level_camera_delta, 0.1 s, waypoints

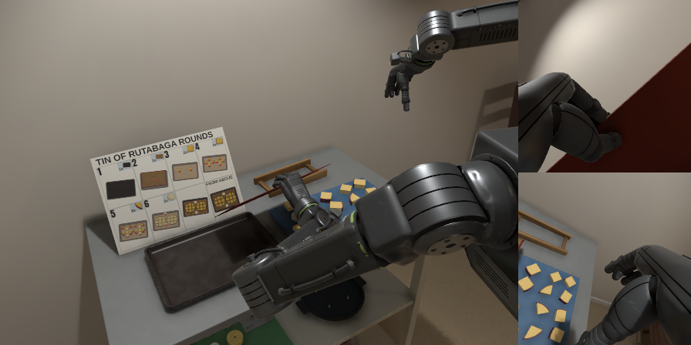R 325 353 907, 0 100 0, -14 0 99, 81, tips 13 -10 103, 18 89 104, 3 90 105, -11 90 102, -24 88 86. L 38 571 893, -44 38 82, 16 93 -34, 0, tips 13 -28 104, 18 -39 105, 6 -37 105, -10 -41 101, -23 -40 91. Base. Camera 781, -3 51 86, 100 6 0

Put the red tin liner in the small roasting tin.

R501500499500500500500 L432500441501497498500t501488496i499507497m499506496r500500500l500500500 B500500500
